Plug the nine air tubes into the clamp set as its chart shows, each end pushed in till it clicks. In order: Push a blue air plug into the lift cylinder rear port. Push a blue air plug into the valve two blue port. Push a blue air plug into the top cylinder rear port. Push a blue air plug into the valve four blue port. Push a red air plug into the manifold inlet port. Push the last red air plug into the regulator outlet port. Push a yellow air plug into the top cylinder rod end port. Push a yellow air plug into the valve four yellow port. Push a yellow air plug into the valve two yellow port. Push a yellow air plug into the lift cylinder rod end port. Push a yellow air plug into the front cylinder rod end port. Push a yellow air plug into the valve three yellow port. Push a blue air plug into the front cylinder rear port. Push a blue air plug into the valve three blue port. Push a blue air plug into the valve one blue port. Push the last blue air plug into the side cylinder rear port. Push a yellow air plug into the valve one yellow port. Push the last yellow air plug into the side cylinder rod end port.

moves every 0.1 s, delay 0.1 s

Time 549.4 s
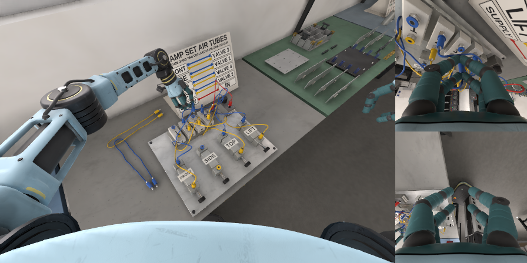C558 R639596325488599492553500415025t519480631i519521631m481520631r481479631e622549256 L490632367546588485531500595000t519503632i519492633m481495631r481508631e433569307 E502557

Lt500491496i500516493m500511495r500488495
Lt500490495i500517492m500513494r500487494
Lt500492496i500515493m500510495r500490495
Li500514494m500510496r500490496
hold
hold
Lt500491496i500515493m500510495r500489495
Li500517492m500512494r500488494
Lt500489495i500518491m500513493r500486493
Lt500491496i500516493m500511495r500488495
Li500514494m500509496r500490496
hold
Lt500492496
Lt500491496i500516493m500511495r500488495
Lt500490495i500517492m500512494r500487494
Lt500489495i500518491m500513493r500486493
Lt500492496i500514493m500510495r500490495
Li500514494r500490496
hold
hold
Lt500491496i500515493r500489495
Li500517492m500512494r500488494
Lt500490495i500518491m500513493r500486493
Lt500491496i500515493m500510495r500489495
Lt500492497i500514494r500490496
hold
hold
Lt500491496i500515493r500489495
Lt500490495i500517492m500512494r500488494
Li500518492m500513494r500486494
Lt500492496i500515494m500510496r500490496
hold
hold
Lt500491496i500516493m500511495r500489495
Lt500490495i500517492m500512494r500487494
Lt500489495i500518491m500513493r500486493
Lt500488494i500519490m500514492r500485493
Lt500492496i500514493m500509495r500490495
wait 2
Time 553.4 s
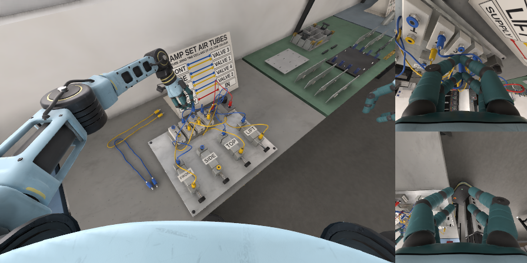C558 R639596325488599492553500415025t519480631i519521631m481520631r481479631e622549256 L490632367546588485531500595000t519503632i519493633m481495631r481508631e433569307 E502557

Lr500490496
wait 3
Lt500491496i500516493m500511495r500489495
Lt500490495i500517492m500512494r500487494
Lt500489495i500518491m500514494r500486494
Lt500488494i500520490m500515493r500485493
L498501498501500500500m500515492r500484492
L497507497505500501500t500492497i500514494m500509496r500490496
L496512497508500502500
L496515497
L497514497t500491496i500515493m500510495r500489495
